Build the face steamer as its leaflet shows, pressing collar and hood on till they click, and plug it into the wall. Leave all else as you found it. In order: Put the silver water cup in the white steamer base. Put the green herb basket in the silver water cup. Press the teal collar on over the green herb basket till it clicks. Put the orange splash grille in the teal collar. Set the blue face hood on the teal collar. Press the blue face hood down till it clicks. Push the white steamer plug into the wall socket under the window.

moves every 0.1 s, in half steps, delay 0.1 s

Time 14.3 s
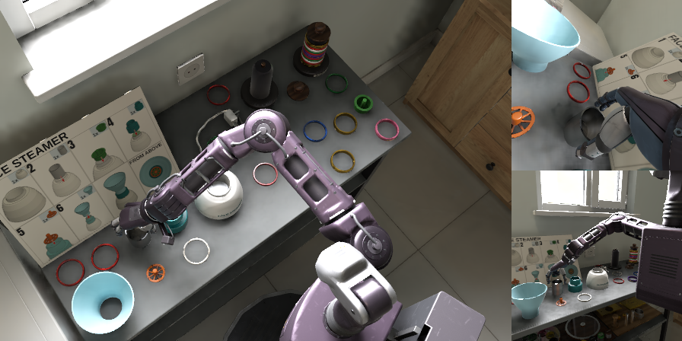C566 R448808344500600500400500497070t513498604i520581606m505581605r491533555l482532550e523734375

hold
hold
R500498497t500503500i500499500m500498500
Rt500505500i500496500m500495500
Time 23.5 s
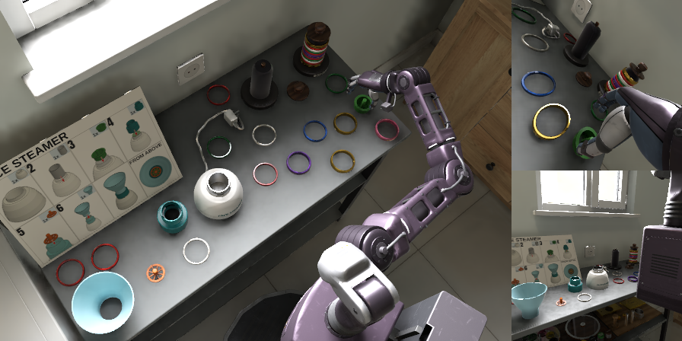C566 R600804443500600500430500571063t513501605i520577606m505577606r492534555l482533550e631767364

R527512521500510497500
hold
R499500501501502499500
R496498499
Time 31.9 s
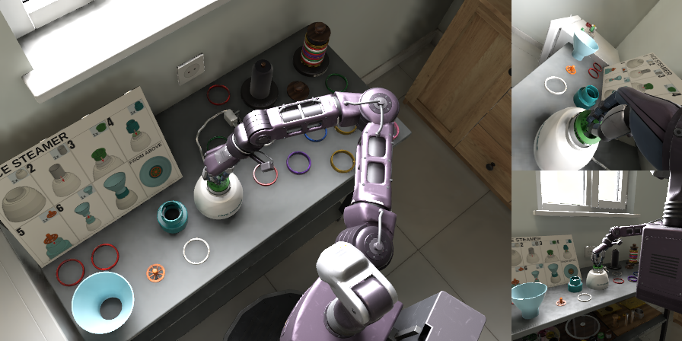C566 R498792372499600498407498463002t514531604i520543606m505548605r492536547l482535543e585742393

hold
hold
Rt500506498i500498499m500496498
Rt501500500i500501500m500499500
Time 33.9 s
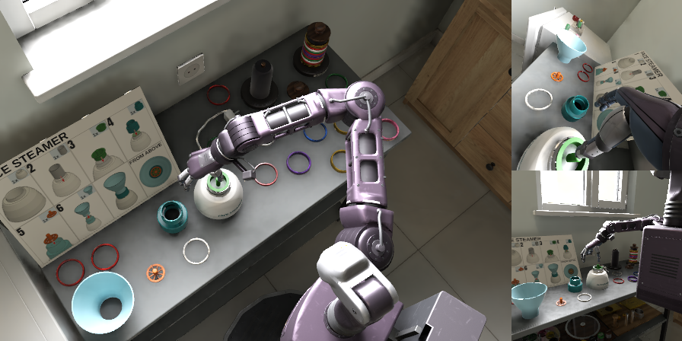C566 R484786365500600498402499479070t513498605i519580606m505581605r492534555l482533550e569734393

R424552457503524500500
R437550464501520501500
R452544471501516501500
R468538481501512501500
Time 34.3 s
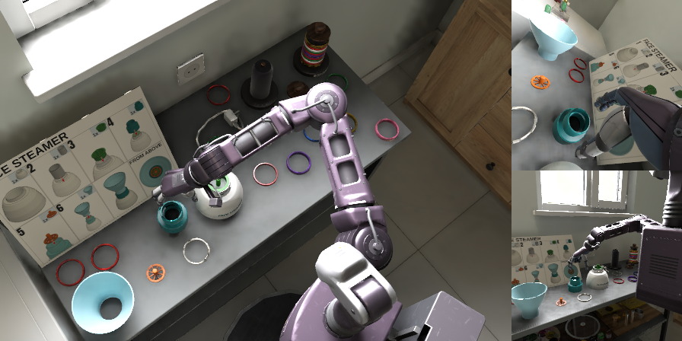C566 R471796358500600499400500493070t513498605i519580606m505581605r492534555l482533550e552736391

R482526487501510501500
R493512493
R499502496
hold
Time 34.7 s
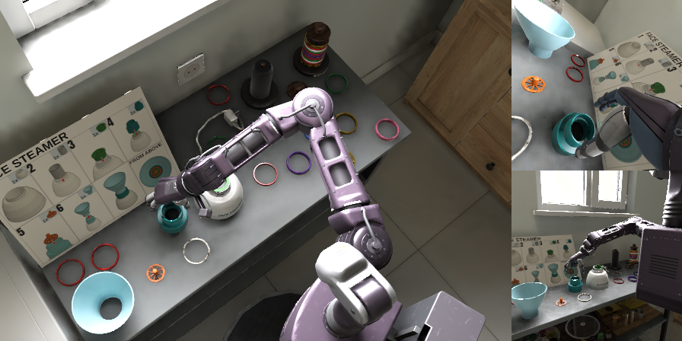C566 R468800357500600500400500498070t513498605i519580606m505581605r492534555l482533550e548738390

hold
R500508497
R501518499
R501530499
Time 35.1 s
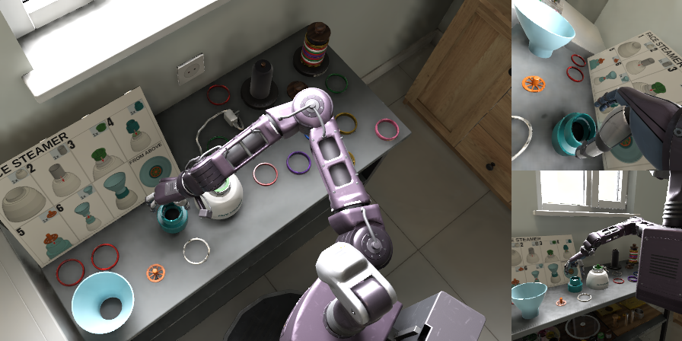C566 R468801357499600500400499497070t513498605i519580606m505581605r492534555l482533550e548739390

R501534499
R500536497
R500534497501498499500e494510500
R500528497
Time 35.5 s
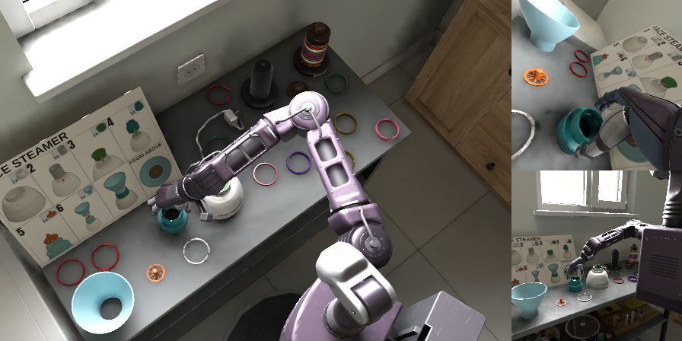C566 R469809357500600500400500497070t513498605i519580606m505581605r492534555l482533550e547743390

R500520497
R500512497
hold
hold
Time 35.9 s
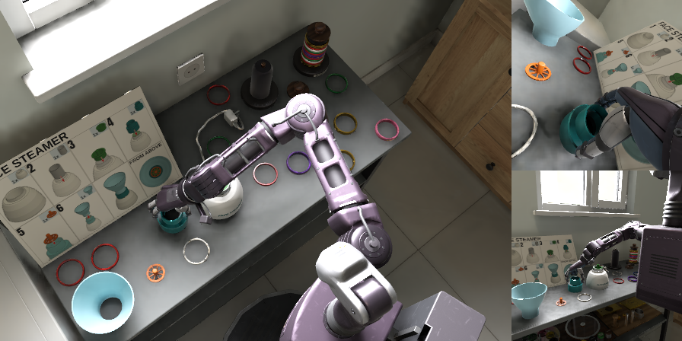C566 R468812357500600500400500496070t513498605i519580606m505581605r492534555l482533550e546744390

hold
Rt500504500i500497500m500495500
hold
Rm500495500
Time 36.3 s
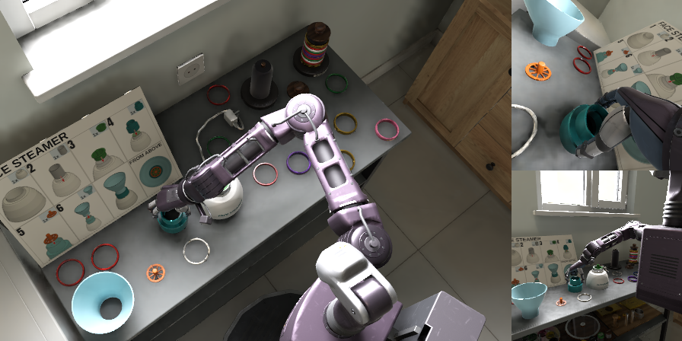C566 R468812357500600500400500496064t513501605i519578606m505577605r492534555l482533550e546744390

Rt499503500i501497500m500495500
Rt499503500m500495500
Rt500503500i500497500m500495500
Rt500503500i500497500m500495500
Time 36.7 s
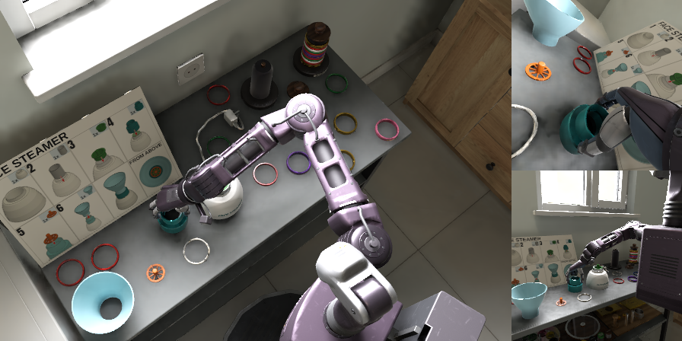C566 R468812357500600500400500496057t512504605i520575606m505571605r492534555l482533550e546744390

Rt500503500m500495500
Rt500500499i500497500m500500499
Rt500498500i500497500m500501500
Ri500497500
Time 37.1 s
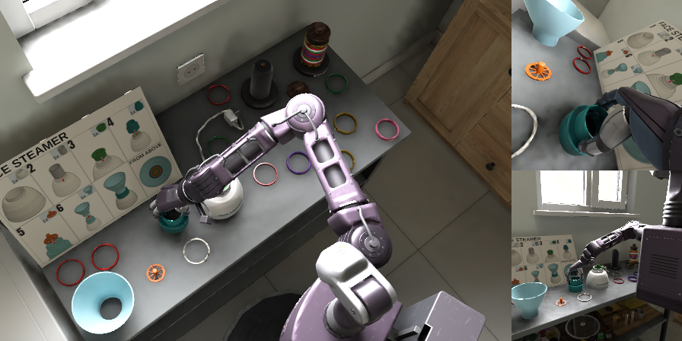C566 R468812357500600500400500496054t513504604i520571606m505570605r492534555l482533550e546744390

Ri500497499
Ri500497500
Rt500499500i500495500
Ri500495500
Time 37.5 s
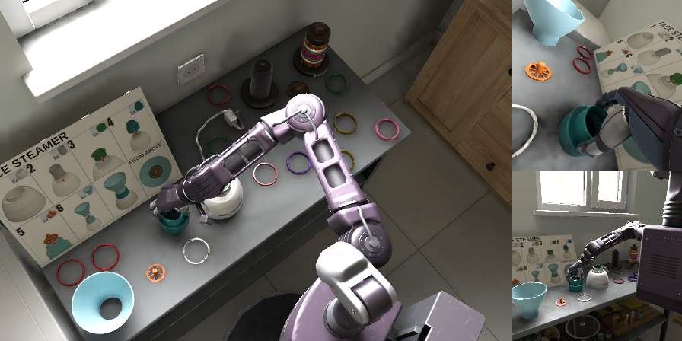C566 R468812357500600500400500496054t512502605i520568606m505570606r492534555l482533550e546744390

Ri500500499
Rt501513500i499496499m500494499r500500499l500500499
Rt502525498i499491499m500488497r500500497l500500498
Rt502531496i499485498m500486496
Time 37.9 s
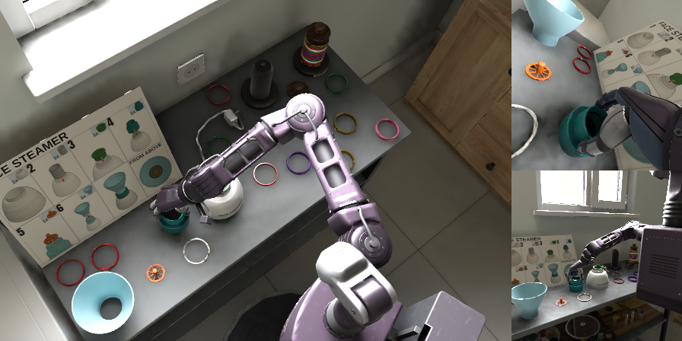C566 R469812357500600500400500496050t513505605i520567605m505568605r492534554l482533549e546744390

Rt501528496i499484498l501500498
R501488499t501530494i498481496m500484496r500500498l501500498
R503468497r500500498
R506442500500496500500i498482496r500500498l500500498
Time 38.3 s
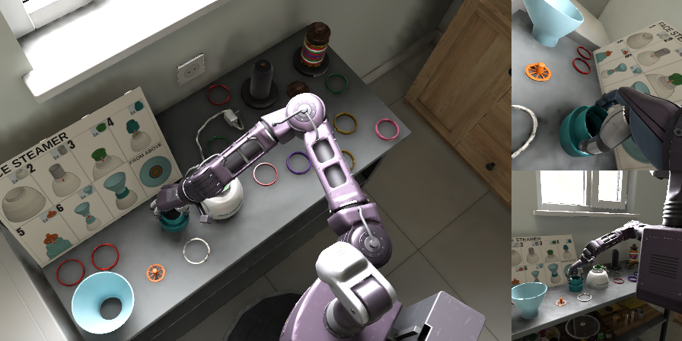C566 R469809357500600500400500497048t512505605i520565605m505567605r492534551l483533547e547743390

R513422504500494500500m499486496r500500498l500500498
R524410510500492500500
R537402517500492500500t503531495r500500498l500501498
R549404524500492500500e569456505
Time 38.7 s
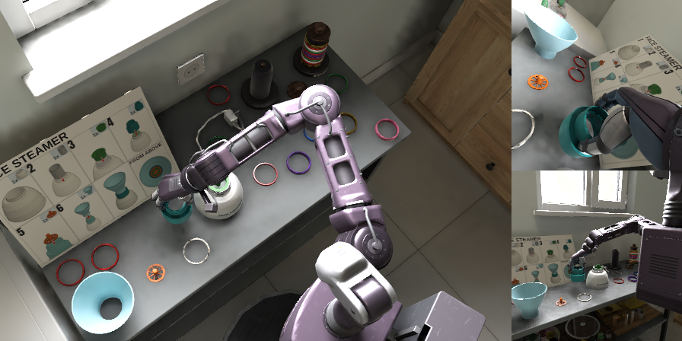C566 R473792359500600500400500492048t512505604i520565605m505567605r492534549l482533545e555734391

R559408529500490500500
R569418533501490499500r499501499l500501499
R576430537499490499500
R579452540499492499500
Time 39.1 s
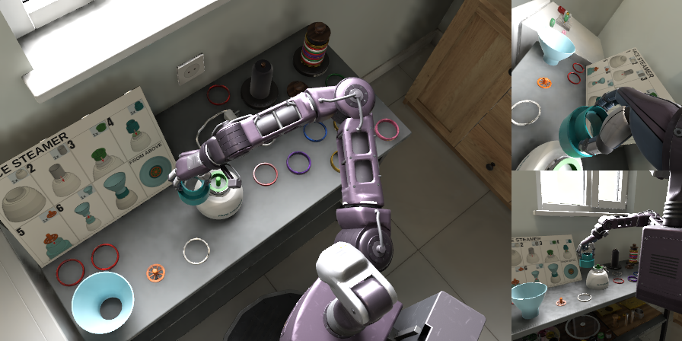C566 R486776366500600500401500485048t513505604i520565605m504566605r492534548l482534543e572730392

R573478537500492500500
R555506527501494499500t502531495r500501499l500501499
R532524516501496499500
R514528506
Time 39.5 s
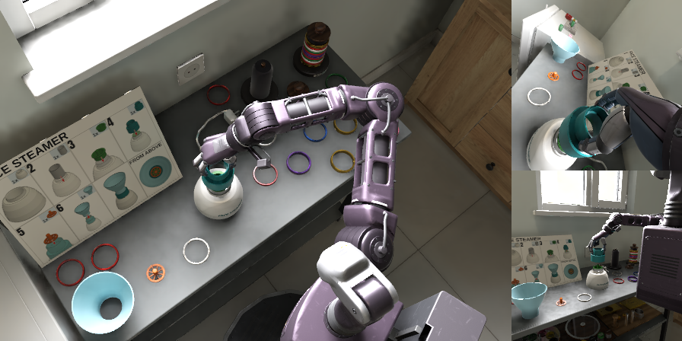C566 R498775372500600500402500481048t513505604i520565605m504566605r491535547l482535543e585735392

hold
hold
R499500499
hold
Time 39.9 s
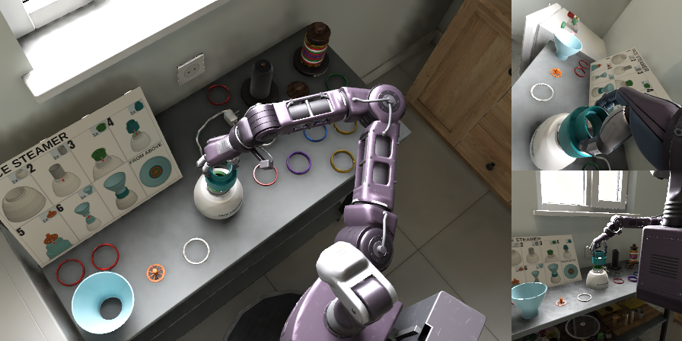C566 R498777372500600500402500481048t513505604i520565605m504566605r492535547l482535542e586736392

hold
R497508497
R496516496
R494522497497498500500
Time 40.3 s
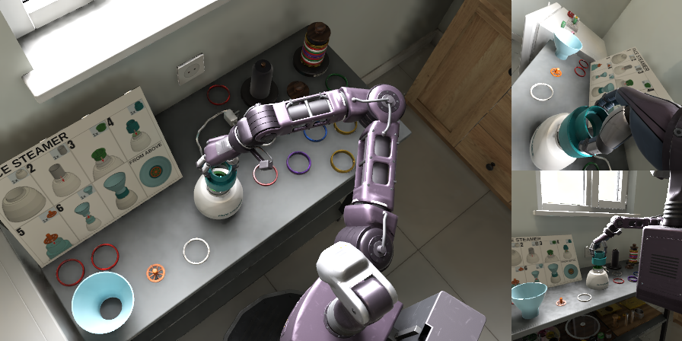C566 R498779372500600500402500481048t513505604i520565605m504566605r492535547l482535542e585737392

R494522497
R496522499
R497522497e500498500
R499526496t501531495m501486497r500501500e497502500
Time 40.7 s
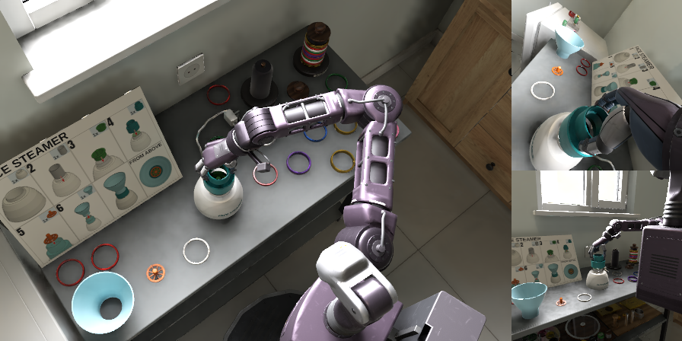C566 R497784372500600499402500480048t513505604i520565605m504566605r492535547l482535542e584738392

R499528496e501506501
R500530497
R501528499
R500522497
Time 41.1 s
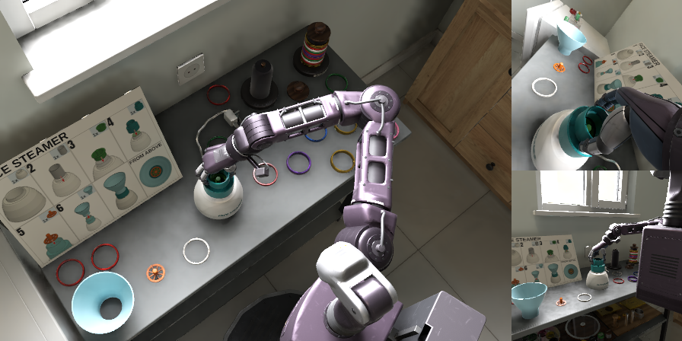C566 R497790372500600499402500480048t511505604i521565605m506567605r492536547l482536542e584739393

R499518499
R499522499
R499530499
R500536500t503532494i498485497m499486496
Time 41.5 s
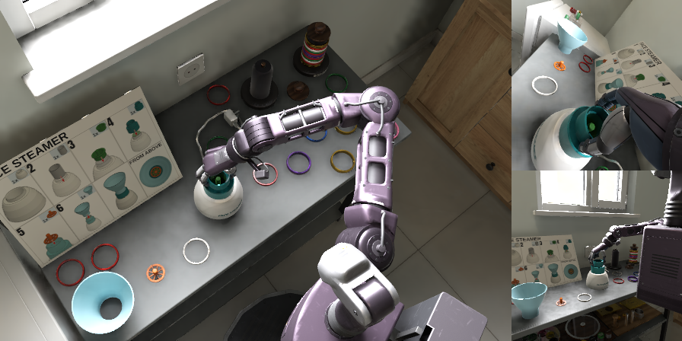C566 R497791372499600499402499480048t511504604i520564605m506566605r492536547l482535542e584740393

R500542500
R501544501
R501540501
R501528501
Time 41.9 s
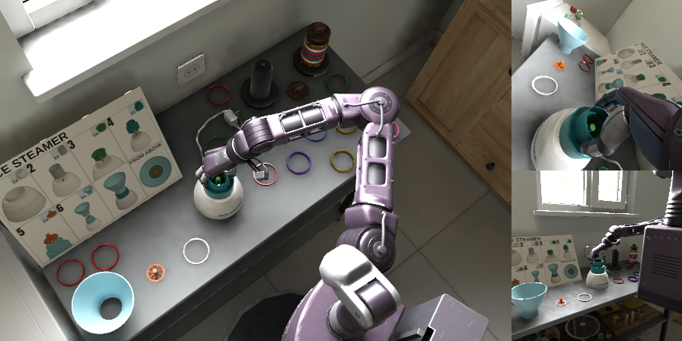C566 R497791372499600500402499480048t510504604i520564605m505565604r492536547l482535542e583740393

R501514501
R501504501
R501498501
R500496500
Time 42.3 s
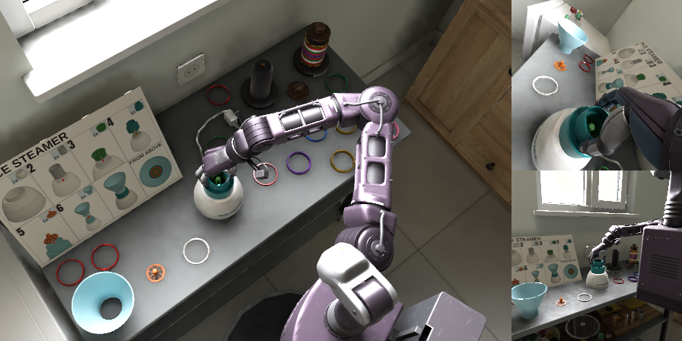C566 R497791372500600499402500480048t511505604i520564605m505566605r492536547l482535542e584740393

hold
hold
Rt501516499i499492499m500493498
Rt499500500i500499500m500499500
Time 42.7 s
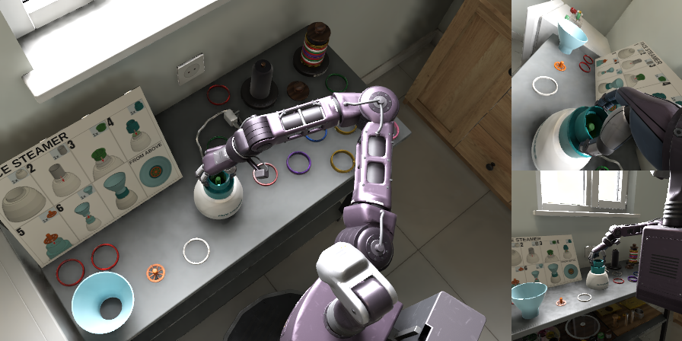C566 R497790372500600499402500480049t511504604i521565605m505566605r492536547l482535542e584740393

R499498499500502500500t500498500i500502500m500502500
Rt500496500i500504500m500504500
Rt500494500i500511500m500510500r500500501l500499501
Rt501496500i499510500r500497503l501497503
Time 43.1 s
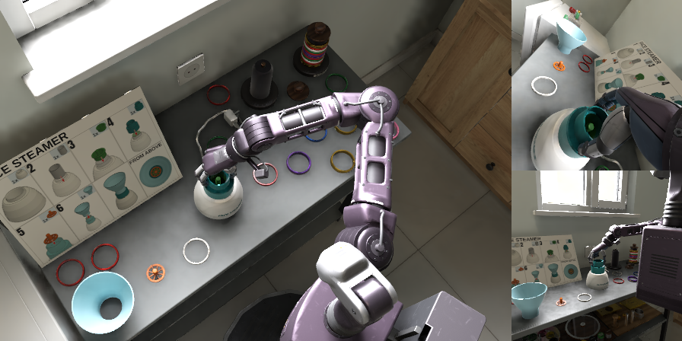C566 R497790372500600499402499481059t511500604i521571605m505572605r492536547l482535543e584740393

R500500497t501501500i499506500m500505500r500498505l500499503
Rt501504500r500499503l501499503
Rr500500502l500500504
R500498497r500501503
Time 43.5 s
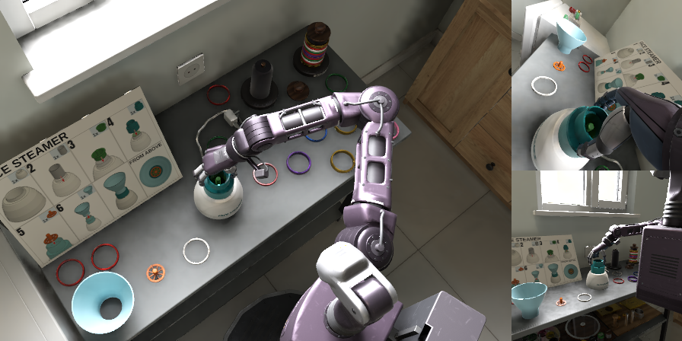C566 R497790372500600499402499481063t512501604i520577605m506577605r492534551l482533547e584740393

R500488497l500500503
R500472497r500500503
R493458490
R483454474500502500500
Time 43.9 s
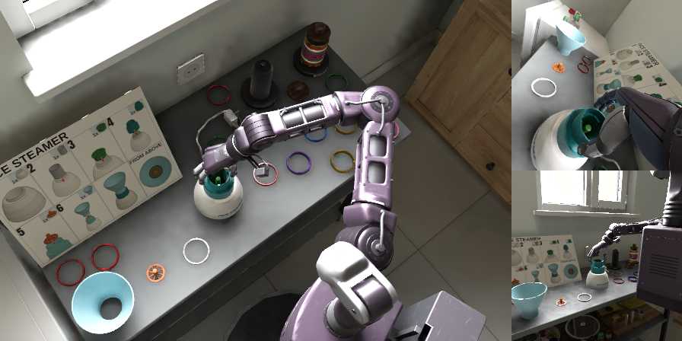C566 R497786372500600499402499481063t512501604i520577605m506577605r492534555l482533550e584738393

R466470452500504500500e458468500
R450498432500506500500e432466500
R440522419500508500500
R438534415500508500500
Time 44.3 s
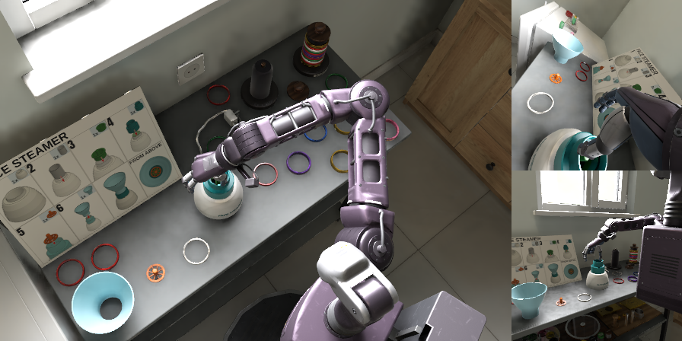C566 R488784360500600499401500485063t512501604i520577605m506577605r492534555l482533550e571732392

R441540415501508501500
R441542415501508501500
R441544418500508500500
R441546418500508500500e393516468
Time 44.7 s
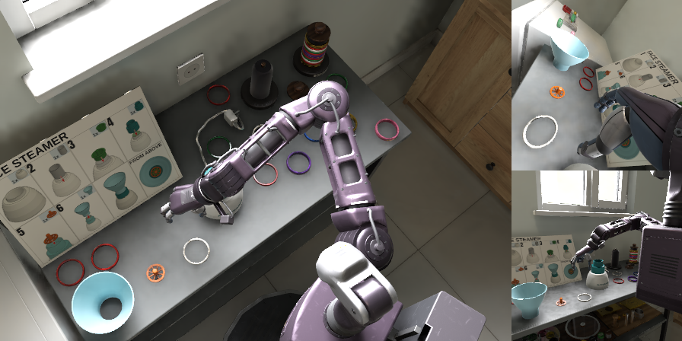C566 R476792343500600500401500490063t512501604i520577605m506577605r492534555l482533550e549733389

R444546420500508500500e398522463
R445548422500508503500e401528454
R450546429500508503500e415536457
R458542438e430532457
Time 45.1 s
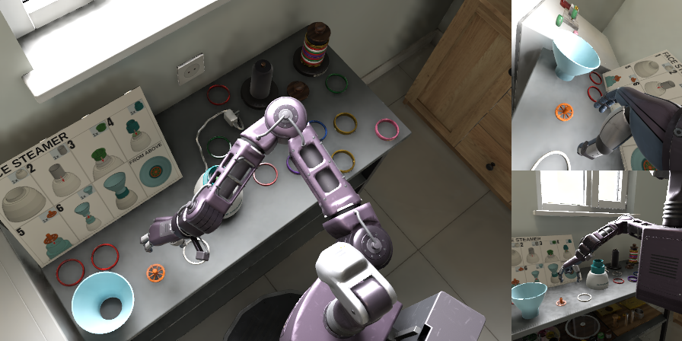C566 R465802328500600500400500495063t512501604i520577605m506577605r492534555l482533550e529738380

R468534450500504500500e448532467
R478530466500504500500e463526474
R487520479
R494510489
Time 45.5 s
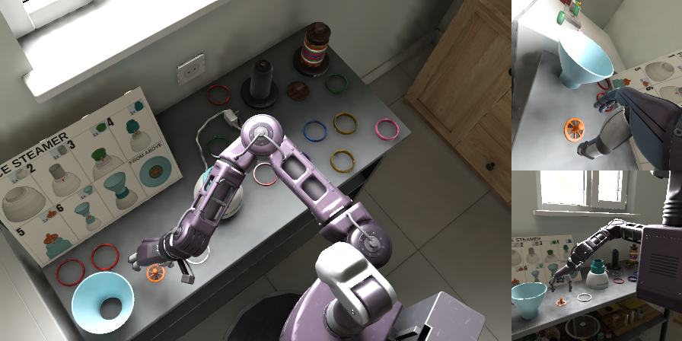C566 R460808321500600499400500498063t512501604i520577605m506577605r492534555l482533550e521743375

hold
hold
R501512499t500508500i500494500m500494500
R501524499t500514500i500488500m500488500
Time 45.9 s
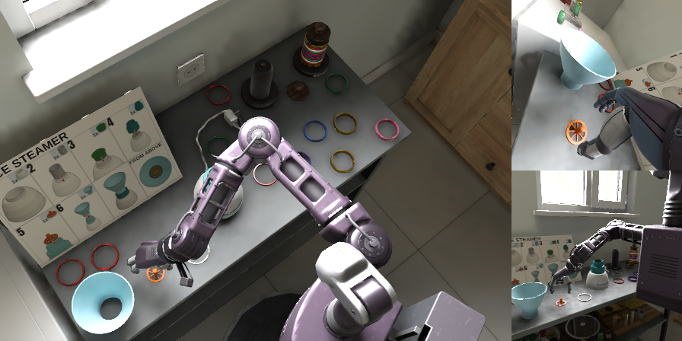C566 R459809321500600499400500498060t512503604i520575605m505575605r492534555l482533550e520744374

R501534499t500513500i500488500m500488500
R503534497503500500500t500506500i500498500m500497500
R503532497t502523495i499490498m499490497r500500499l500500499
R500526497t500504500i500496500m500497500r500500501l501500500
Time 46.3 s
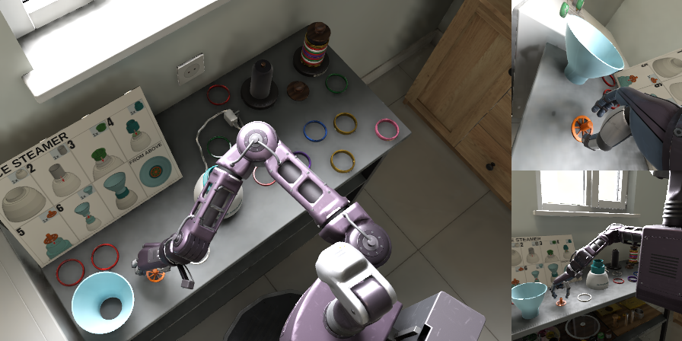C566 R460816321500600500400500498032t513519604i520564605m505564604r492534555l482533550e520749374

R500516497t502522493i499485497m500487496r500500499l500500499
Rt499491502i501502501m500502502r500500501l500500501
hold
Rt499486503m500506502
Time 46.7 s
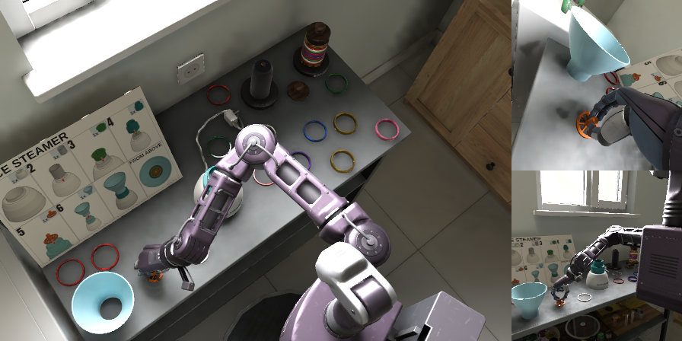C566 R460818321500600501400500498025t513523604i520560605m505560605r492534555l482533550e520751374

hold
R501490499
R501474499
R500458497
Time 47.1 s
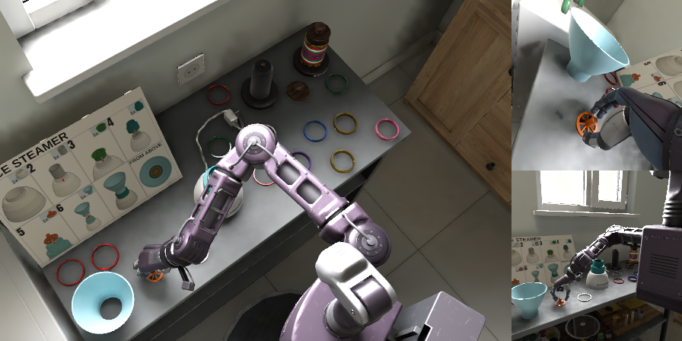C566 R460816321500600500400500498033t512517604i520562606m505562605r492534556l482533550e520749374

R497448497500498500500e501458499
R497458497
R494480497
R494496497499500499500
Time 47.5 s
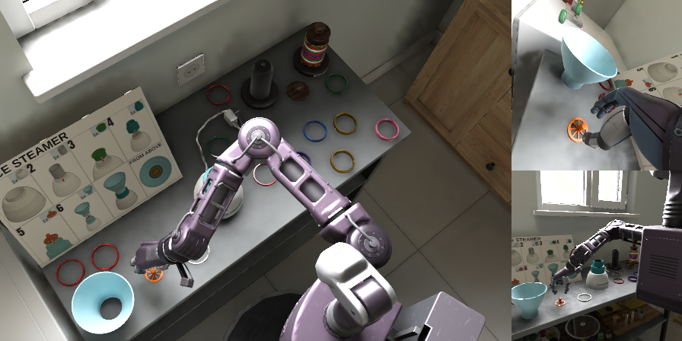C566 R459808321500600500400500497033t512517604i520562606m505562605r492534556l482533550e520743374

hold
hold
hold
R500512497
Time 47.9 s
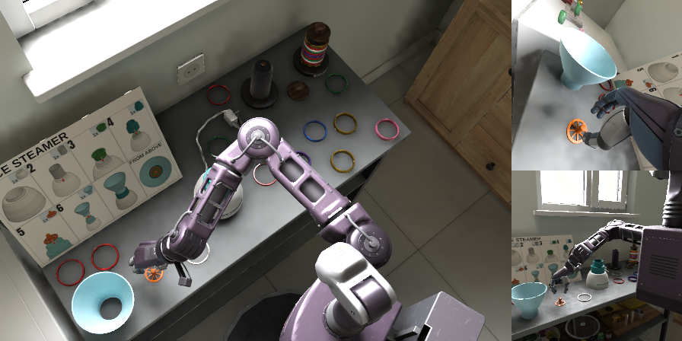C566 R459808321500600500400500497033t512517604i520562606m505562605r492534556l482533550e520743374

R500524497
R500534497501500501500
R500536497
R500534497
